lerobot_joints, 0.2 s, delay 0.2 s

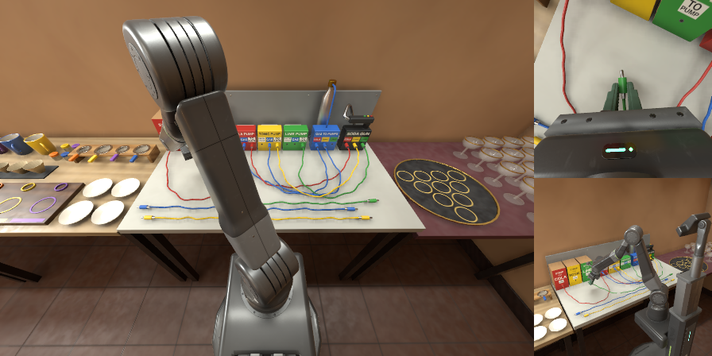R joints -41 31 94 -9 30 17, 523 300 88, 37 22 -90, 52 -85 0, 14. Torso joints 397. Base. Head 0 46. Camera -89 1 600, 70 0 -72, 0 -100 0
{"j1.pos": -41.4, "j2.pos": 31.2, "j3.pos": 94.3, "j4.pos": -8.9, "j5.pos": 29.6, "j6.pos": 16.9, "grip.pos": 13, "t1.pos": 397.4, "forward.pos": 0.0, "left.pos": 0.0, "turn_left.pos": 0.0, "pan.pos": -0.1, "tilt.pos": 45.8}

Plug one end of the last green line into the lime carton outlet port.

{"j1.pos": -36.8, "j2.pos": 36.8, "j3.pos": 88.8, "j4.pos": -19.9, "j5.pos": 31.6, "j6.pos": 38.1, "grip.pos": 0, "t1.pos": 397.4, "forward.pos": -0.1, "left.pos": 0.0, "turn_left.pos": 0.0, "pan.pos": -0.1, "tilt.pos": 45.8}
